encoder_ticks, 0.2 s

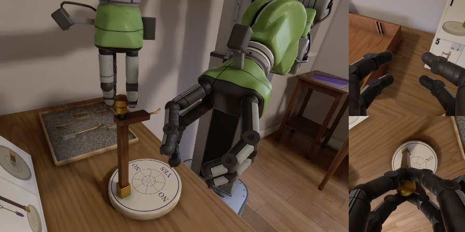R joints -21 46 23 37 50 -134 -152, 639 19 259, 0 0 -100, -73 -68 0, 0, tips 19 -4 146, 18 5 146, -18 4 146, -18 -6 147. L joints 0 -1 31 84 18 -66 108, 701 199 262, 84 0 -54, 0 -100 0, 36, tips 18 26 146, 18 -26 147, -18 -26 147, -18 26 147. Torso joints 820. Camera 882 277 430, -74 -45 -49, -56 82 10
1807,2576,2305,2468,2612,526,314,0,19,-4,146,18,5,146,-18,4,146,-18,-6,147,2050,2037,2397,3002,2255,1301,3272,36,18,26,146,18,-26,147,-18,-26,147,-18,26,147,820

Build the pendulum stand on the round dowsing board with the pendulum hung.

1806,2575,2305,2469,2611,528,313,0,18,20,130,18,-33,119,-18,-33,119,-18,33,119,2050,2038,2397,3002,2255,1302,3272,36,18,27,147,18,-26,147,-18,-26,147,-18,26,147,820
